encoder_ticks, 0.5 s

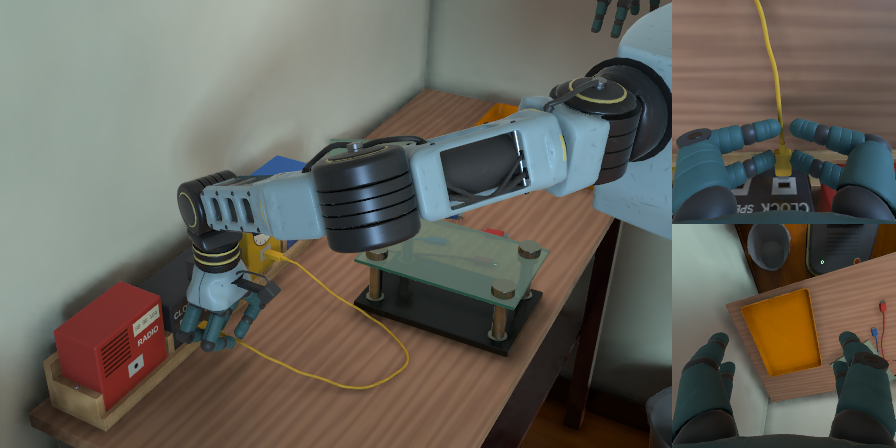R joints 122 89 -99 117 -79 110 120, 363 -392 1078, 0 0 -100, 0 100 0, 112, tips 19 -66 131, 19 66 131, -19 66 131, -19 -66 131. L joints 93 78 -118 89 -89 66 114, 425 475 816, -2 0 -100, -23 97 0, 7, tips 19 12 106, 19 -11 106, -19 -15 108, -19 13 108. Torso joints 686. Base. Camera -352 1058 1599, 60 -61 -52, -71 -70 1
3440,3058,920,3376,1154,3302,3413,112,19,-66,131,19,66,131,-19,66,131,-19,-66,131,3106,2939,708,3065,1040,2800,3343,7,19,12,106,19,-11,106,-19,-15,108,-19,13,108,686,0,0,2048

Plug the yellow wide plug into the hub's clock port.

3440,3058,920,3375,1154,3302,3413,112,19,-66,131,19,66,131,-19,66,131,-19,-66,131,3101,2922,706,3044,1042,2791,3338,6,19,12,106,19,-11,105,-19,-10,105,-19,9,105,686,0,0,2048
